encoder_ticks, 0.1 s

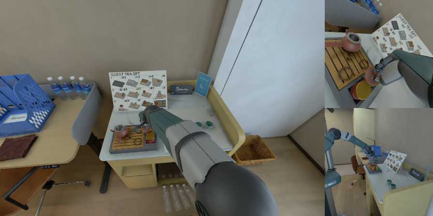R joints -85 34 86 23 -2, 107 659 131, 2 0 -100, 6 100 0, 5, tips 16 33 125, 25 53 126, 6 53 125. Torso joints 630. Base. Head 60 45. Camera -19 244 695, 35 62 -70, 87 -50 0
1084,2436,3022,2313,2024,5,16,33,125,25,53,126,6,53,125,630,0,0,2048,2732,2556

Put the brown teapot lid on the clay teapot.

1036,2485,2922,2363,2028,0,18,40,122,23,46,124,6,50,124,630,0,0,2048,2730,2556
